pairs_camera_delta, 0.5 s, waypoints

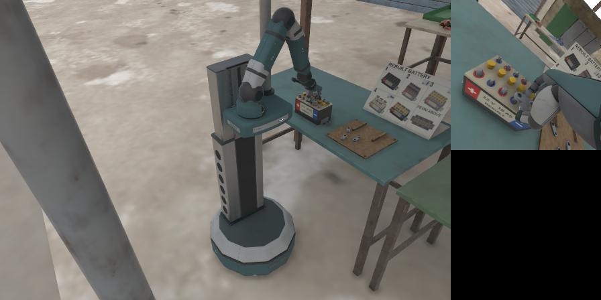R 507 -281 1855, 5 76 65, 85 -38 37, 6, tips 17 31 107, 18 61 108, 6 44 65. Base. Camera 1919, -9 -79 -61

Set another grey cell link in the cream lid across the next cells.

position x=+3 y=+11 z=+9 rotation rx=-0.1 ry=+0.1 rz=+0.0 grip=-6 thumb thumb_x=+0 thumb_y=+3 thumb_z=-1 index index_x=+1 index_y=-5 index_z=-2 middle middle_x=+0 middle_y=+0 middle_z=+0 | base forward=+0 left=+0 turn_left=+0.0
